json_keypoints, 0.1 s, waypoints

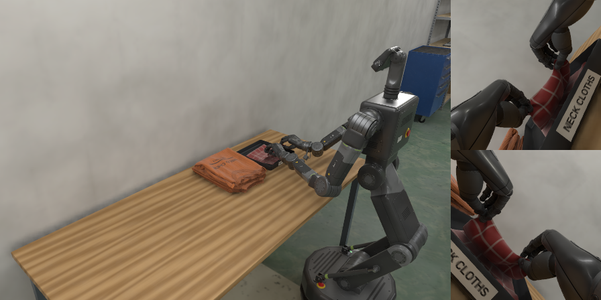R 578 -62 73, 82 3 -57, 54 28 80, 0, tips 20 45 122, 20 60 127, 4 52 123, -13 54 122, -29 56 110. L 571 75 71, 80 -6 -60, -51 47 -72, 0, tips 14 -56 117, 22 -50 124, 3 -55 125, -13 -54 122, -29 -56 110. Base. Camera -500 1651 992, 61 -67 -43, -74 -68 2
{"right": {"points": [479.2, -65.9, 140.6, 572.8, -64.5, 64.8, 583.5, -59.0, 80.7], "thumb": [20.1, 44.6, 121.9], "index": [19.9, 60.0, 126.7], "middle": [4.1, 52.0, 123.0], "ring": [-13.0, 54.3, 121.9], "little": [-28.5, 55.7, 109.9]}, "left": {"points": [475.3, 81.4, 142.7, 566.0, 79.4, 63.5, 576.2, 69.9, 78.0], "thumb": [13.9, -56.4, 117.0], "index": [22.1, -50.3, 124.2], "middle": [3.3, -55.4, 125.5], "ring": [-12.7, -53.9, 122.1], "little": [-28.5, -55.8, 109.9]}, "base": [0.0, 0.0, 0.000]}

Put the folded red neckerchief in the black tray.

{"right": {"points": [479.7, -65.8, 142.2, 565.8, -68.4, 55.3, 591.4, -55.1, 93.5], "thumb": [14.1, 25.3, 124.2], "index": [21.3, 66.3, 125.1], "middle": [4.1, 67.0, 125.3], "ring": [-12.9, 66.3, 121.9], "little": [-28.1, 65.6, 109.5]}, "left": {"points": [476.2, 81.8, 145.9, 558.0, 86.8, 54.6, 584.1, 62.5, 90.9], "thumb": [15.7, -19.2, 125.1], "index": [21.3, -64.9, 125.2], "middle": [4.3, -67.4, 125.0], "ring": [-12.6, -65.4, 121.2], "little": [-28.0, -65.8, 109.2]}, "base": [0.3, -0.3, 0.001]}
